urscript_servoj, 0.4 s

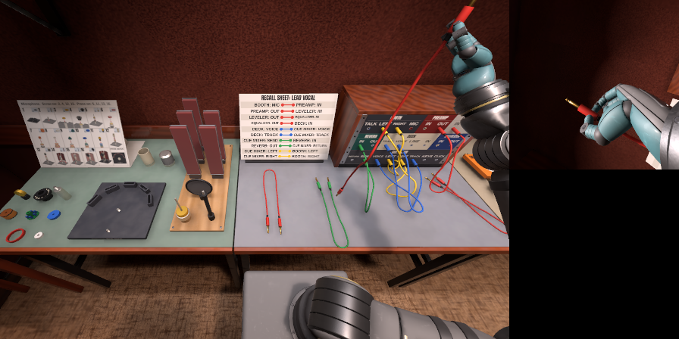R joints 113 81 130 112 7 10 50, 398 -150 624, 35 72 60, 90 -44 0, 2, tips 18 28 90, 15 47 91, 6 38 53. Torso joints 559. Base. Head 0 49. Camera 17 158 709, 66 0 -75, 0 -100 0
servoj([1.9707, 1.4173, 2.2704, 1.9477, 0.1166, 0.1779, 0.8677])
rq_move(249)
set_thumb([0.018, 0.028, 0.090])
set_index([0.015, 0.047, 0.091])
set_middle([0.006, 0.038, 0.053])
set_torso([0.559])
set_base([0.000, 0.000, 0.0000])
set_head([-0.0014, 0.8515])

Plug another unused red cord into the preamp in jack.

rq_move(255)
set_thumb([0.019, 0.039, 0.085])
set_index([0.018, 0.037, 0.085])
